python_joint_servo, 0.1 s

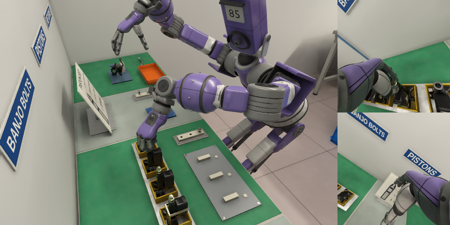R joints 155 27 -70 73 -102 104 -136, 586 -120 1182, 0 0 -100, 100 0 0, 96, tips 15 -12 123, 21 106 124, 4 106 125, -13 107 122. L joints 152 35 -112 95 74 -81 90, 624 172 933, 0 0 -100, -87 -49 0, 4, tips 16 -38 123, 24 -60 125, 6 -54 124, -10 -40 63. Torso joints 276. Base. Camera 733 726 1491, -26 -76 -59, -94 35 -4
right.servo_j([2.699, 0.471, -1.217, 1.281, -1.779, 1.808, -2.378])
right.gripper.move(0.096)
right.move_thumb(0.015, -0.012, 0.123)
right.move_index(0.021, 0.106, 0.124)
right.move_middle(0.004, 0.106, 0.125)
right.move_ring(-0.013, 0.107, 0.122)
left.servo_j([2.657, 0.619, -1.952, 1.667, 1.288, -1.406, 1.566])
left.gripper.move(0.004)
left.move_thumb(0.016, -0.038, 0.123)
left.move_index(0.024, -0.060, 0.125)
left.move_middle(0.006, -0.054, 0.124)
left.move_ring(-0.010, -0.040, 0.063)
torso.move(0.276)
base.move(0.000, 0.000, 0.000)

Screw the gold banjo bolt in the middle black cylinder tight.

right.servo_j([2.702, 0.469, -1.217, 1.277, -1.779, 1.810, -2.381])
left.servo_j([2.636, 0.770, -1.910, 1.721, 1.329, -1.140, 1.056])
left.gripper.move(0.000)
left.move_thumb(0.016, -0.049, 0.119)
left.move_index(0.023, -0.053, 0.123)
left.move_middle(0.006, -0.051, 0.122)
left.move_ring(-0.010, -0.040, 0.060)
torso.move(0.275)
